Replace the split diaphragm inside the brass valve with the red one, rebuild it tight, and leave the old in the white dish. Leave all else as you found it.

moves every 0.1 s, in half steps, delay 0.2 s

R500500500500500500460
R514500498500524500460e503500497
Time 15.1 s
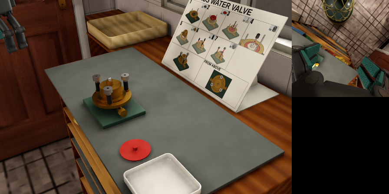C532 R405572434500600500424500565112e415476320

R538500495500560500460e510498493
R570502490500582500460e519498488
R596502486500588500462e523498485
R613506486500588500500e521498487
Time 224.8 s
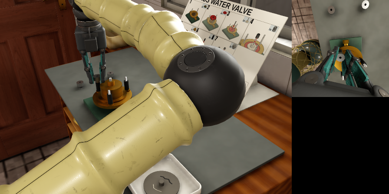C532 R460603444500600500599500513020e519554340

hold
R500500500500544500500e498492499
R500500500500588500500
R500500500500604500500e490468493
R500500500500606500500
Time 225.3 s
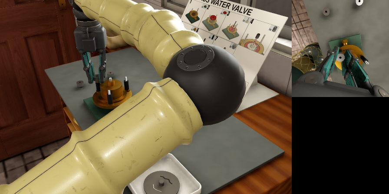C532 R460603444499600500600501490020e519553340

R500500500500606500500e485464492
R500500500498604501500
R500500500498604501500e484464494
R500500500500606500500
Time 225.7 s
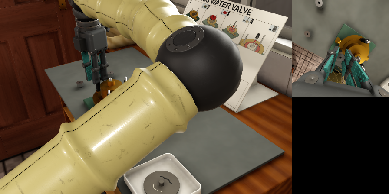C532 R460603444500600500563501423020e516546338

R500500500499606498500e479460494
R500500500499606498500
R500500500500604500500e475460493
R500500500500604500500
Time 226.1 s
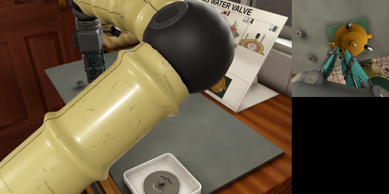C532 R460603444500600500489500401020e512538336

R500500500500604500500e471456494
R500500500500606500500
R498500501498606501500e468456497
R498500501498604501500
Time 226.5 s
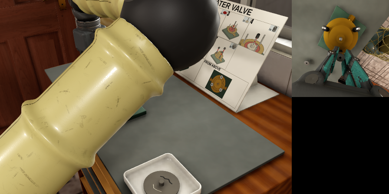C532 R460603444500600501422500437020e507528334

R498500501500604500500e460454497
R498500501500606500500
R498500501500606500500e452452500
R498500501500604500500
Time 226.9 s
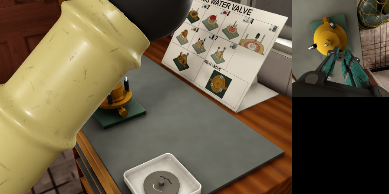C532 R460603444500600500401500511020e499518333

R498500501498604501500e444452502
R498500501498604501500
R498500501500604500500e437454504
R498500501500604500500
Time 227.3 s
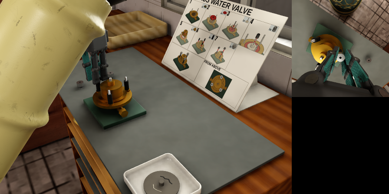C532 R460603444500600500438500579020e488508333

R498500501500604500500e427456507
R498500501500602500500
R498500501499584498500e434468509
R498500501499562498500
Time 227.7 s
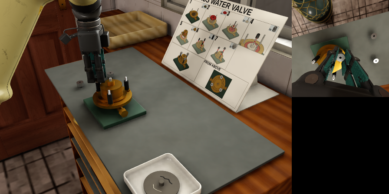C532 R460603444499600500512500599020e473498334

R498500501500534500500
hold
hold
R498500501500544500500e465488508
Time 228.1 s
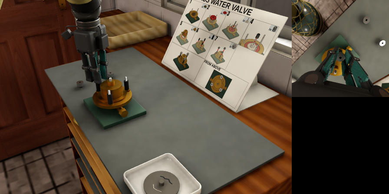C532 R460603444500600500549500587020e463493335

R496500501500590500500
R496500501500608500500e406474521
R496500501500602500500
R498500501500566500500
